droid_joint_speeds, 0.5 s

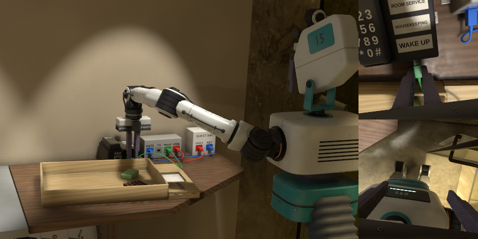R joints 154 18 -85 84 154 -114 84, 216 -50 359, 0 0 -100, 0 -100 0, 128. L joints -49 125 35 63 119 -85 -2, 498 530 42, 0 0 -100, 5 -100 0, 15. Torso joints 204. Base. Camera -1368 1054 642, 91 -35 -22, -35 -94 4

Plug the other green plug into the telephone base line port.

[0.00, 0.00, 0.00, 0.00, 0.00, 0.00, 0.00, 0.00, -0.04, 0.03, 0.01, -0.05, 0.02, 0.02, 0.00, 1.00, 0.000, 0.000, 0.000, 0.000]
